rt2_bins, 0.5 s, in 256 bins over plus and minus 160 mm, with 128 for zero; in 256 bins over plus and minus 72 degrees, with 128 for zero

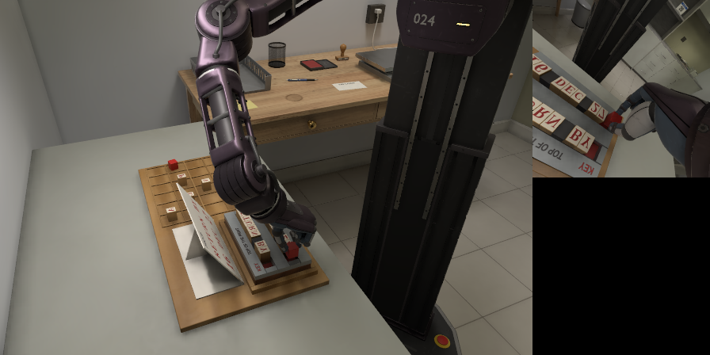R 392 -120 78, -1 0 -100, -80 60 0, 7, tips 14 26 104, 14 52 105, 6 38 53, -9 36 47, -18 35 43. Base. Camera 874 130 591, -70 -44 -56, -54 84 0

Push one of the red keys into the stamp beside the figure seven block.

0 128 128 122 128 128 128 255 128 128 128 128 128 128 128 128 128 128 128 128 128 128 128 128 128 128
